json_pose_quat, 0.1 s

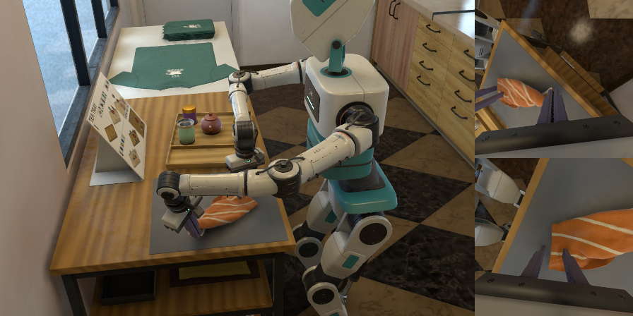R 377 47 835, 0 1 -100, 94 35 1, 45. L 556 303 893, -21 -31 -93, 58 72 -37, 2. Base. Camera 504 1440 1872, -6 -84 -53, -100 9 -3
{"right": {"position": [0.377, 0.047, 0.835], "rotation": [0.001, -0.568, -0.823, -0.004], "gripper": 0.045}, "left": {"position": [0.556, 0.303, 0.893], "rotation": [0.049, -0.324, -0.927, 0.182], "gripper": 0.002}, "base": [0.000, 0.000, 0.000]}

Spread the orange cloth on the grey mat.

{"right": {"position": [0.381, 0.049, 0.834], "gripper": 0.042}, "left": {"position": [0.556, 0.302, 0.893], "rotation": [0.049, -0.323, -0.927, 0.183], "gripper": 0.003}}
